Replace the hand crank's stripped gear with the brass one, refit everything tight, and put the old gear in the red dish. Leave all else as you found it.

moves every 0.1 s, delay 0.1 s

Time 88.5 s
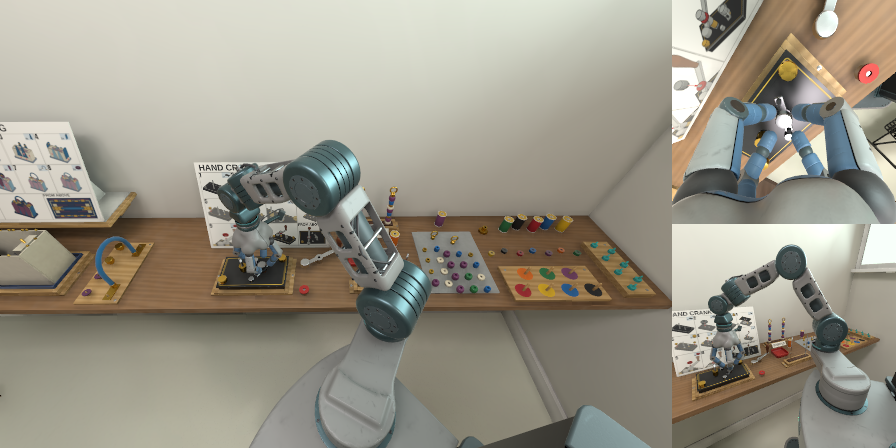C544 R443662378500600500483500402037t500472657i528500657m500528657r473500657e495560342 E457545

R500500500499553500500
R500500500500552500500
R500500500500552500500
R500499500500552500500
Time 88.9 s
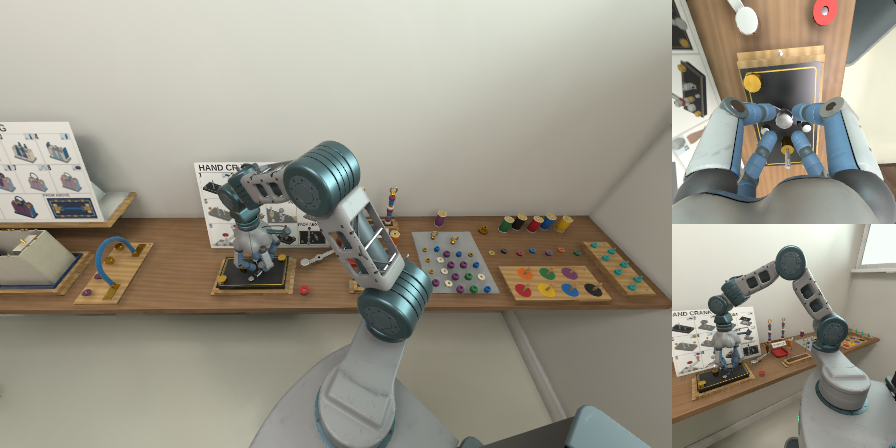C544 R443662378500600500418500442037t500472657i528500657m500528657r473500657e495561342 E457545

R500500500500552500500
R500500500500552500500e500500500
R500500500500552500500
R500500500500552500500
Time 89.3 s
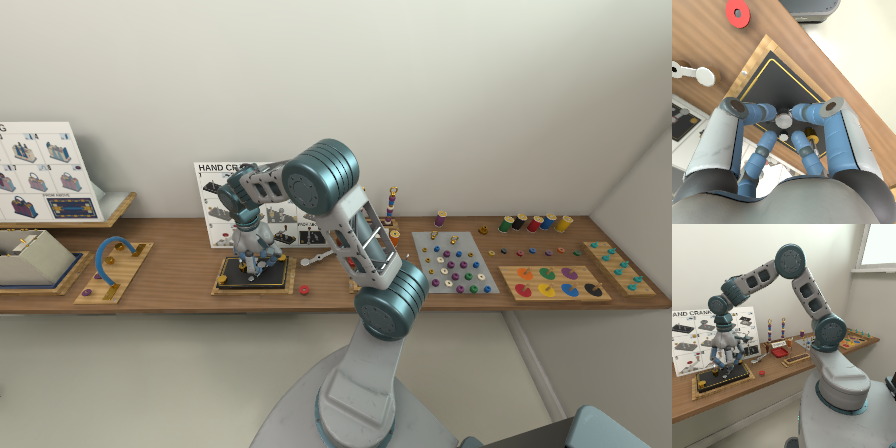C544 R443662378500600500401500516037t500472657i528500657m500528657r473500657e494560343 E457545

R499500500500552500500
R500500500500553500500e501502500
R500500500500553501500
R501500500500552501500
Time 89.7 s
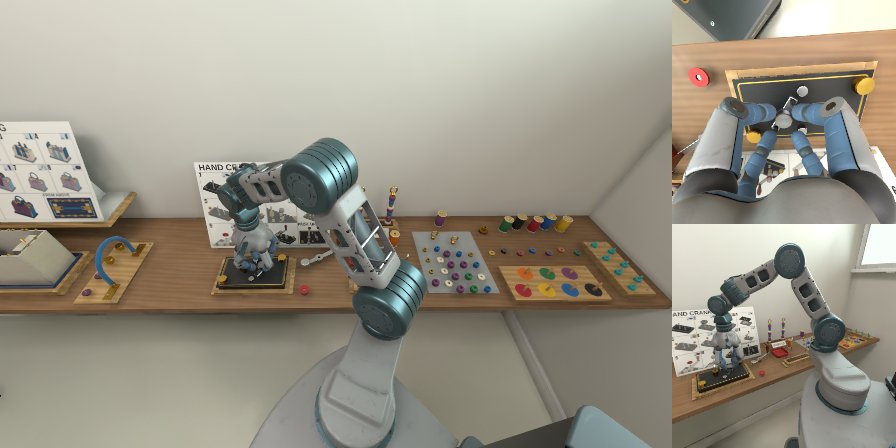C544 R443662378501600500433500575037t500472657i528500657m500528657r473500657e494560343 E457545

R500500500500552500500
R500500500500552500500
R500499499500552500500
R500499500500552501500
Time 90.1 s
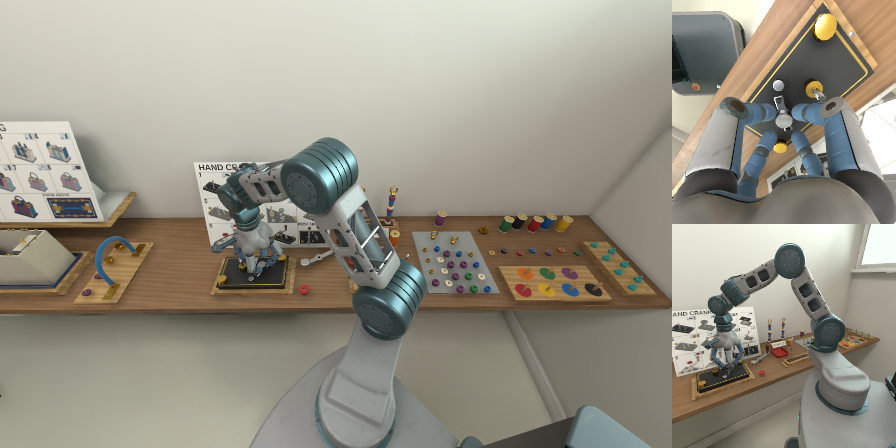C544 R443662378500600500515500599037t500472657i528500657m500528657r473500657e494560343 E457545

R500500500500552500500e503502499
R500500500500552500500
R501500500500553500500
R500504500500541501500
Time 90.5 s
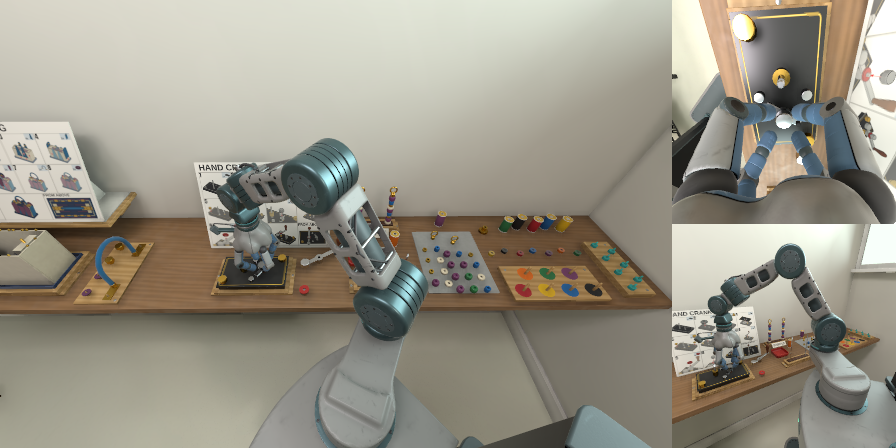C544 R443662378500600500580500560037t500472657i528500657m500528657r473500657e494560343 E457545

R500511500500520500500
R500512500500505500500
hold
hold
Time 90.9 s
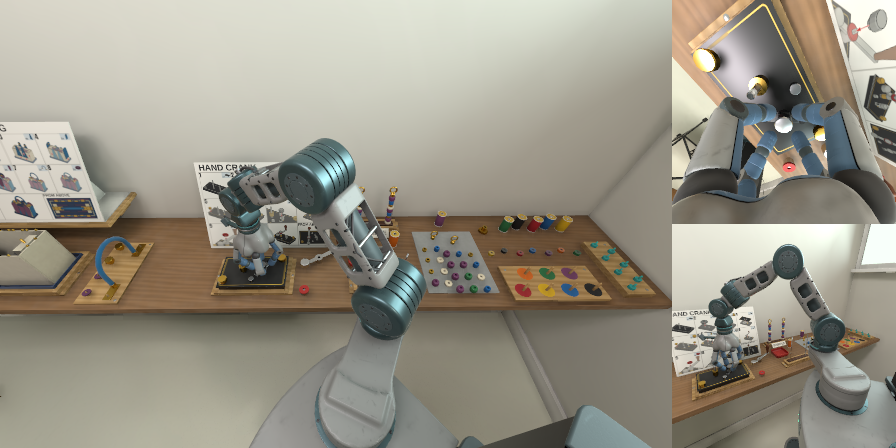C544 R443665378500600500596500526037t500472657i528500657m500528657r473500657e493561344 E457545

hold
hold
R500501500
R500502500
hold
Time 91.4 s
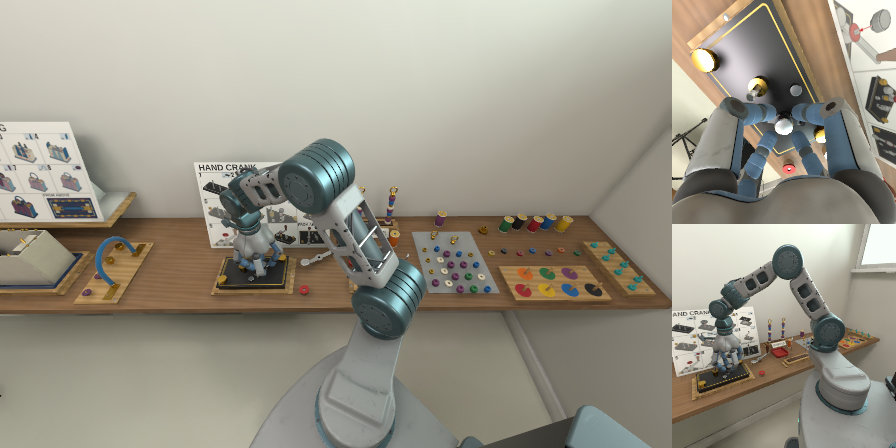C544 R443666378500600500596500527037t500472657i528500657m500528657r473500657e492561344 E457545

hold
hold
Rt500505500i496500500m500495500r504500500
hold
Rt500505500i496500500m500495500
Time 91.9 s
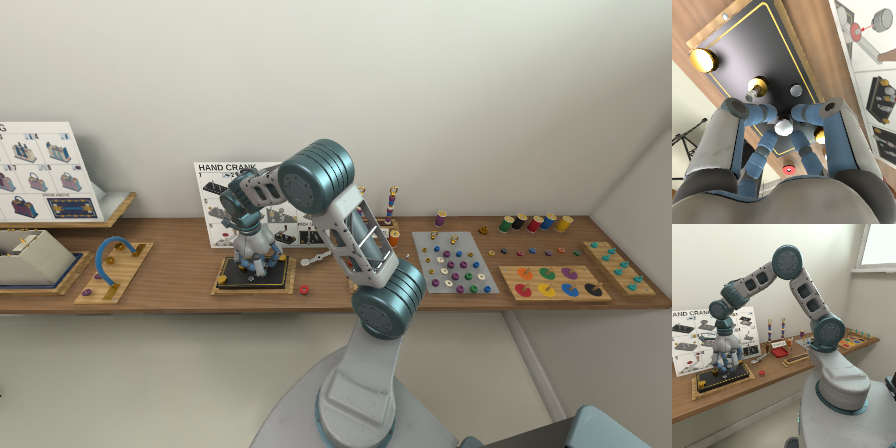C544 R443666378500600500596500527034t500474657i527500657m500527658r473500657e492561344 E457545

Rt500505500i496500500m500495500r504500500
Rt500505500i496500500m500495500
Rt500499500i496500500m500495500r504500500
Rt500499499i495500500m500500499r504500500
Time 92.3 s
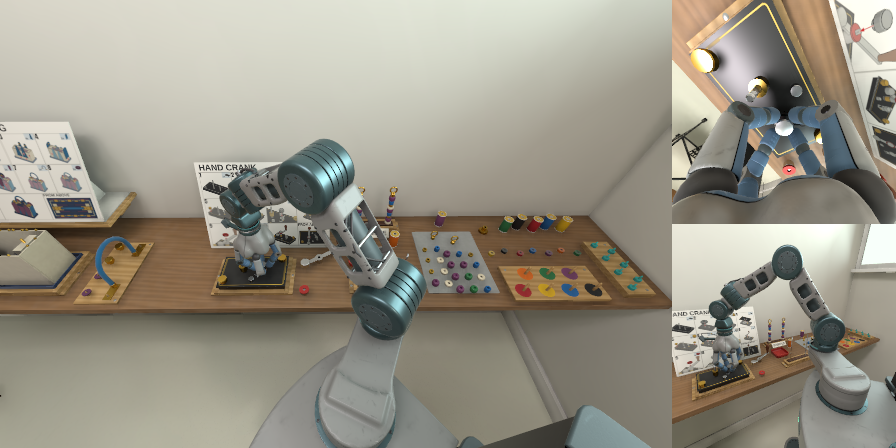C544 R443666378500600500596500527023t500479658i521500658m500521658r478500657e492561344 E457545

Rt500506498i494500498m500493497r505500498
Rt500516493i481500489m500479489r518500490
Rt500523488i469500480m500467480r530500481
R500500500500489500500t500524486i466500476m500464476r534500477
R500499500500468500500i467500477
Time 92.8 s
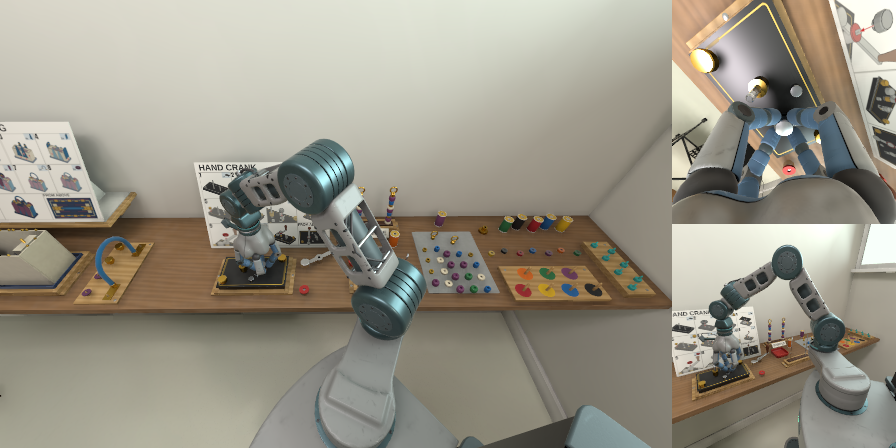C544 R443666378500600500596500527019t500481657i519500657m500519657r481500656e492561344 E457545

R501499500500453500500r532500478
R501499500500448500500i468500478
R500499500500448500500
R500499500500448500500e501502500
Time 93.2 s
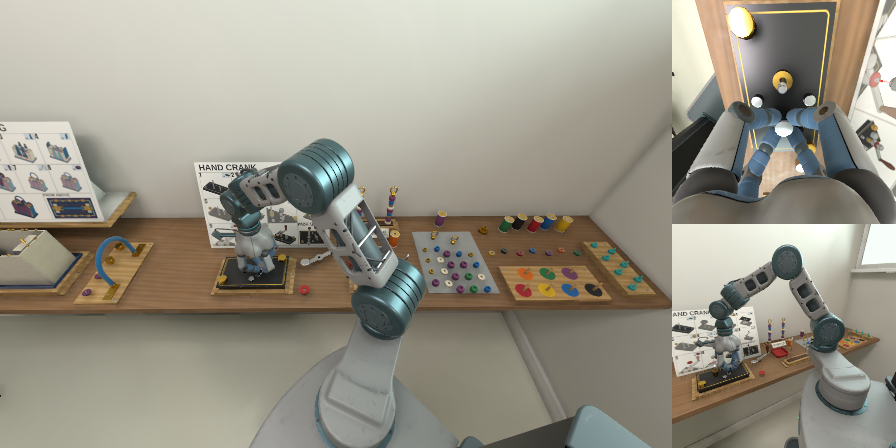C544 R443666378500600500564500577018t500482657i518500656m500519657r481500656e492561344 E457545

R500499500500447500500
R500499500500447500500
R500499500500448500500
R500499500500447499500r530500480e500502500
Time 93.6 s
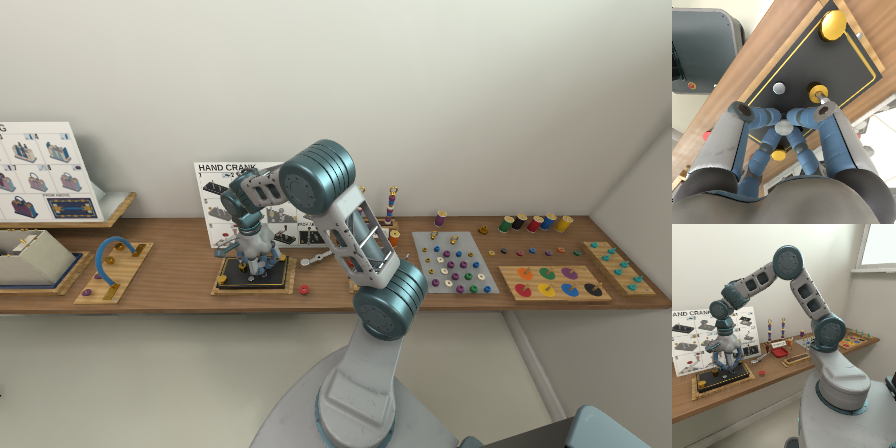C544 R443666378499600500493500600017t500481657i519500657m500518657r482500656e493561344 E457545

R500499500500447499500
R500499500501447499500
R500499500501447499500
R500499500500448500500
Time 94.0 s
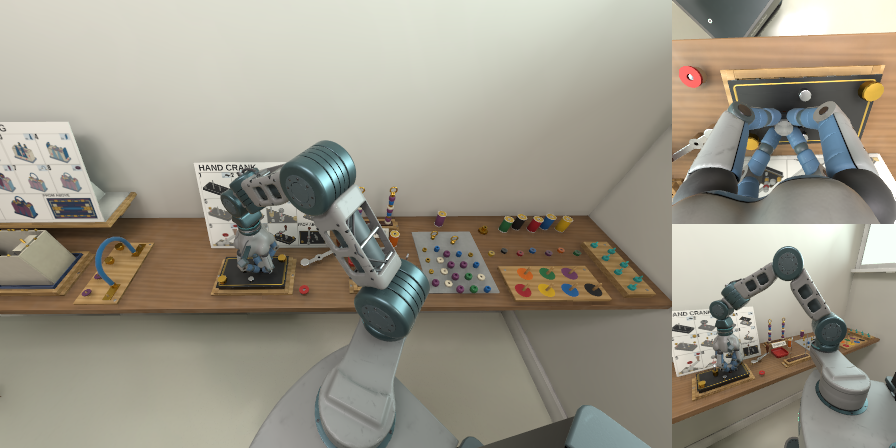C544 R443666378500600500424500565017t500481657i519500657m500518657r482500656e493562344 E457545

R500499500500448500500e501503500
R500499500501447500500
R501499500501447500500
R500499500500448499500
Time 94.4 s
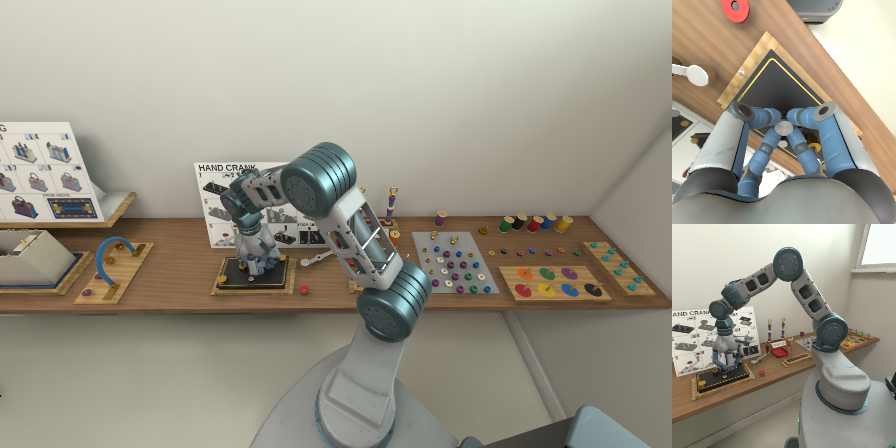C544 R443666378499600500400499493017t500482657i519500657m500518657r482500656e493562344 E457545

R500499500500448499500
R500499500501447500500e500502499
R500499500501447500500
R500499500501448500500
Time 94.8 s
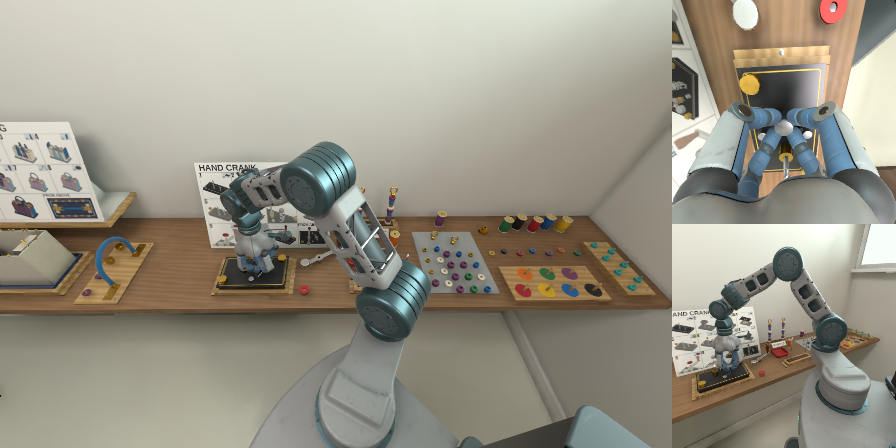C544 R443666378500600500434500425017t500482657i519500657m500518657r482500656e493562344 E457545

R500499500500448500500
R501499500500448500500
R501499500500448500500e502501499
R500500500501447500500
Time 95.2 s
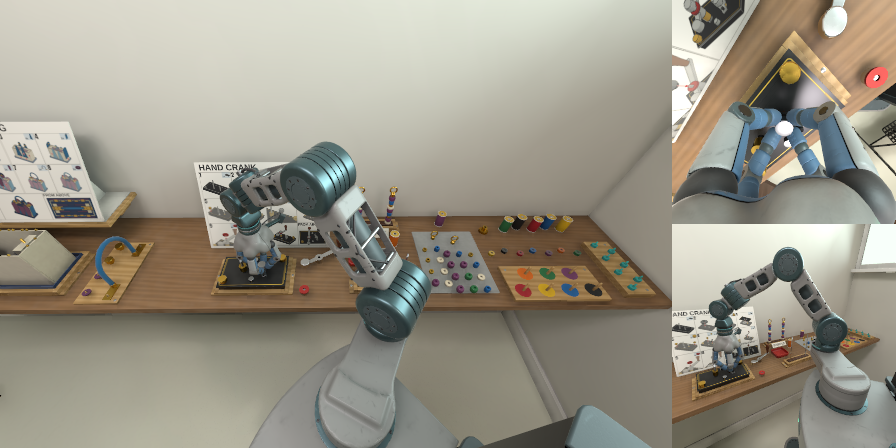C544 R443666378500600500495500400017t500482656i518500656m500519657r482500656e493562344 E457545

R500499500501458499500
R500499500501479499500
hold
hold
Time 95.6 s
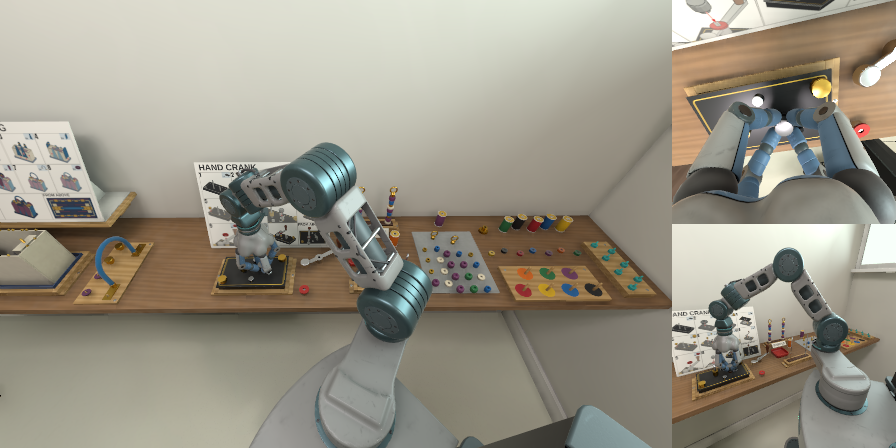C544 R443666378500600500558500419017t500482656i518500656m500519657r481500656e493562343 E457545

hold
Rt500523486i469501479m500465475r531501479
hold
R501498500
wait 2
Rt500512494i483501491m500481490r517501491
Rt500501500i501500500m500501500r499500500
Rt500498500i502500500m500502500r498500500
Rt500496500i504500500m500504500r496500500
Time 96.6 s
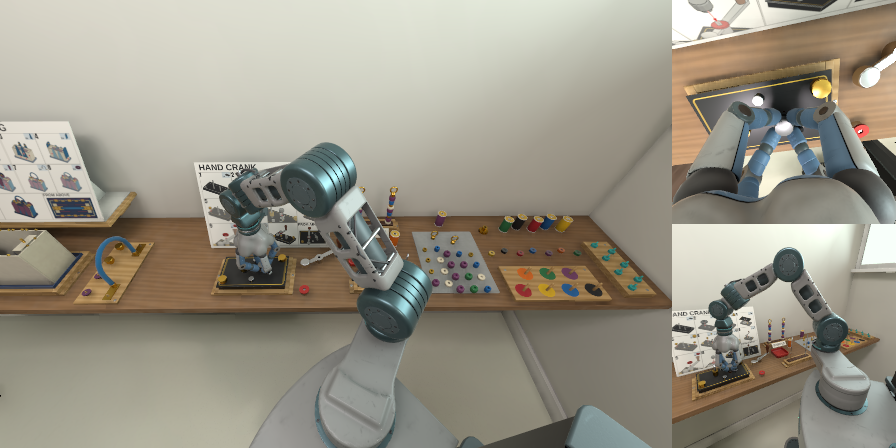C544 R443666378500600500558500419019t500481657i519500657m500519657r480500657e493562343 E457545

Rt500493500i507500500m500507500r494500500
Rt500493500m500508500r493500500
Rm500505500r496500500
Rm500502500
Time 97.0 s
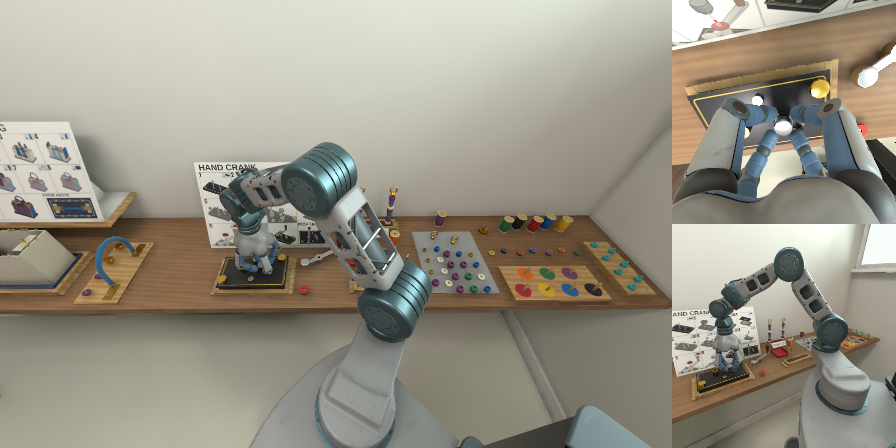C544 R443665378500600500558500419033t500474657i525500657m500526657r474500657e493562343 E457545

R500497500i501500500
R500490500r500500501
R500488500500511500500
R500493499500532500500
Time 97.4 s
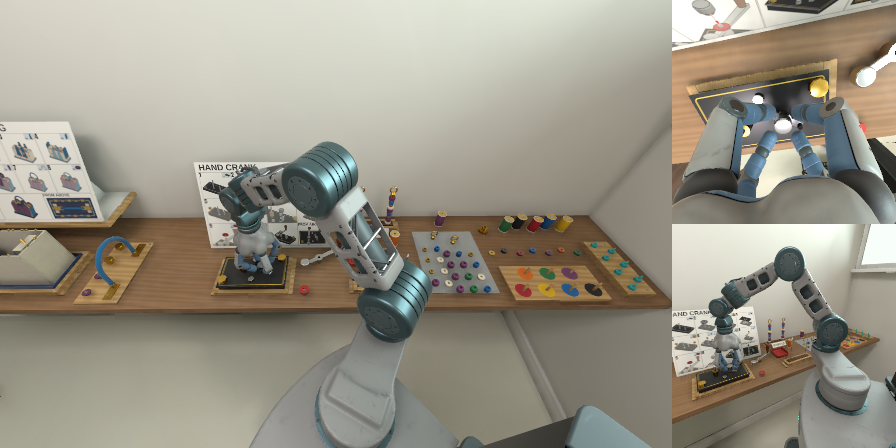C544 R443664378500600500558500419037t500472657i527500657m500528657r472500657e494561343 E457545

R499498500500547500500e502502499
R500500500500552500500
R501500500500553500500
R500500500500552500500
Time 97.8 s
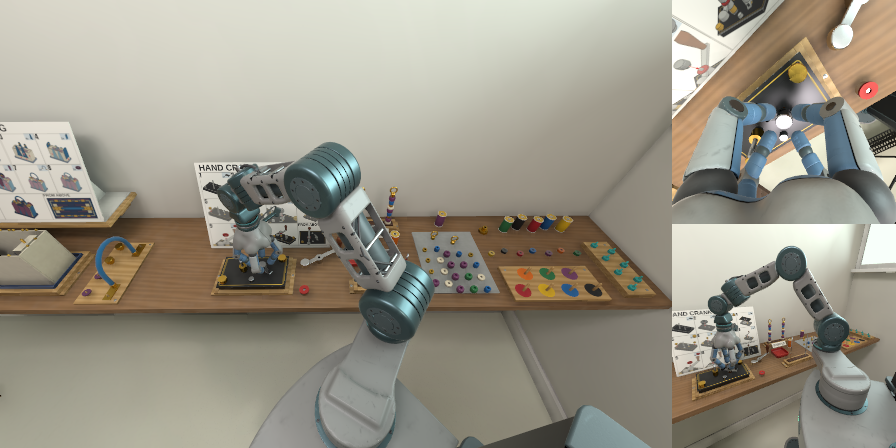C544 R443662378500600500502500400037t500472657i527500657m500528657r472500658e495561342 E457545

R499500500500552501500
R499500500500552501500
R500500500499552500500
R500500500499553500500e500501501
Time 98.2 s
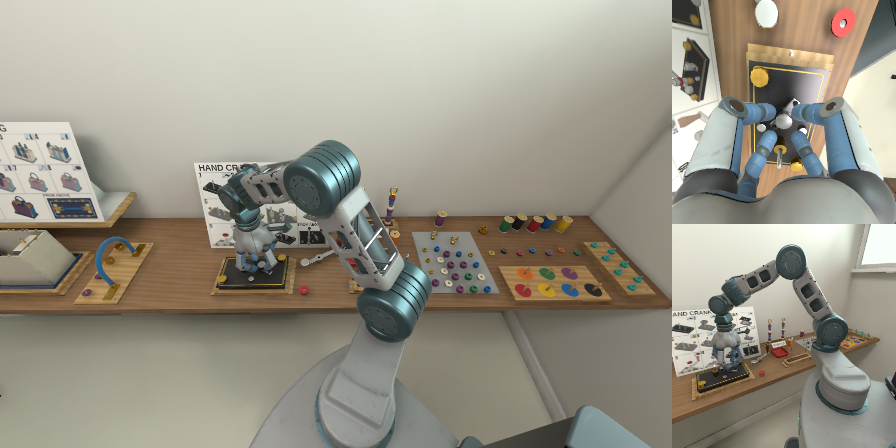C544 R443662378500600501431500427037t500472657i527500657m500528657r472500658e494561342 E457545

R500500500500553500500
R500500500500552500500
R500500500500552500500
R500500500500552500500
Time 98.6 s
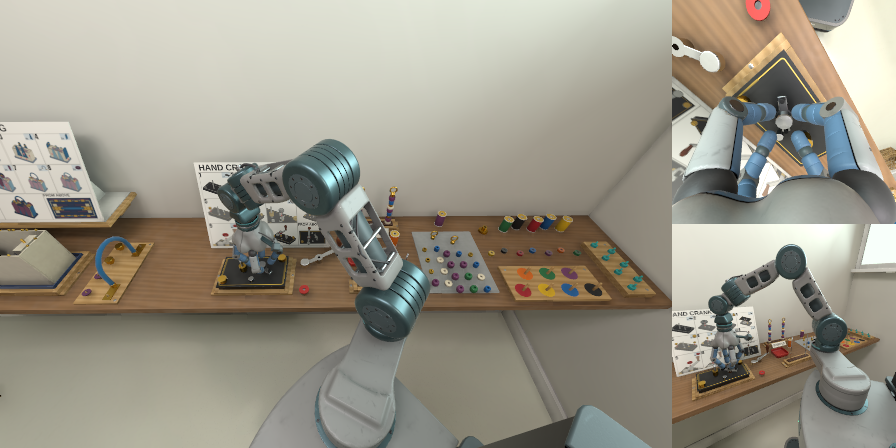C544 R443662378500600500400500497037t500472657i527500657m500528657r472500658e494560343 E457545

R501499500500552500500e501502500
R500500500500552500500
R500500500500552500500
R499500500500552501500
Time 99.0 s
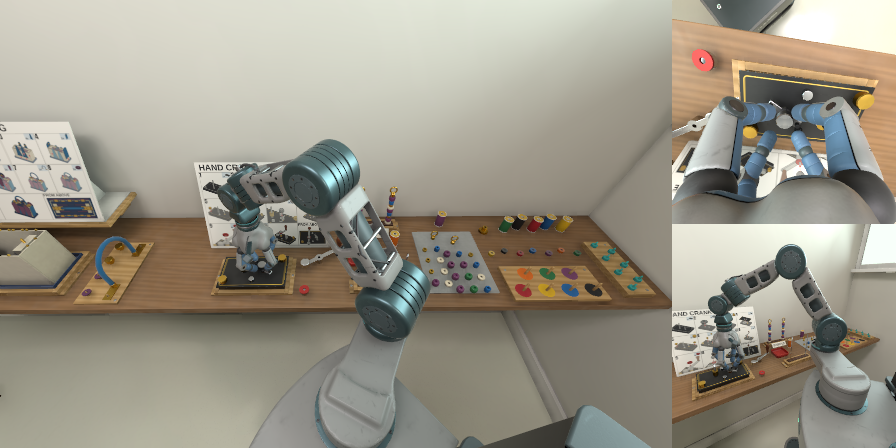C544 R443662378500600500427500568037t500472657i527500657m500528657r472500658e494560343 E457545

R500500500500553501500
R501500500499553500500
R500500500499552500500e499502502
R500500500500552500500
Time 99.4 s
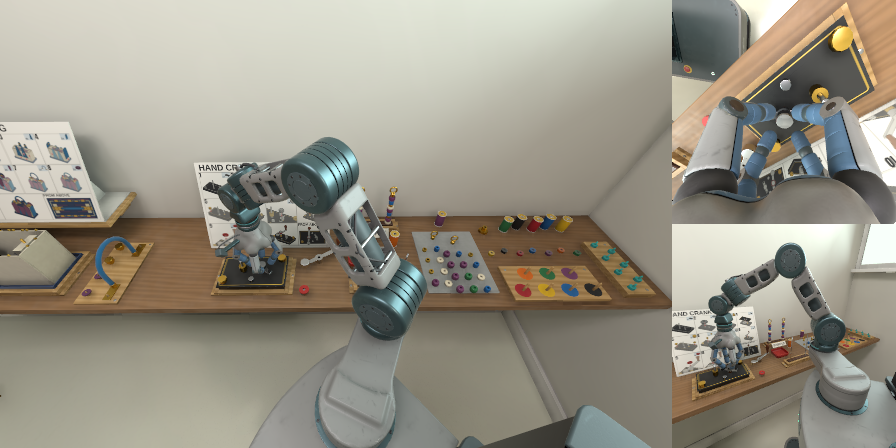C544 R443662378500600500496500600037t500472657i527500657m500528657r472500658e494560343 E457545

R501499500501552500500
R499500500500552500500
R499500500500552500500
R501500500500552500500e501501500
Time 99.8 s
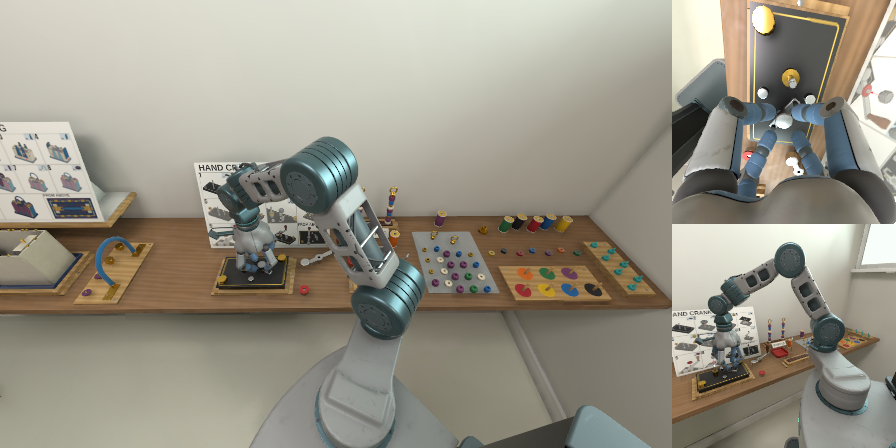C544 R443662378500600500559500581037t500472657i527500657m500528657r472500658e493559343 E457545

R501504500500541500500
R500511500500520500500
R499512500
R500506500
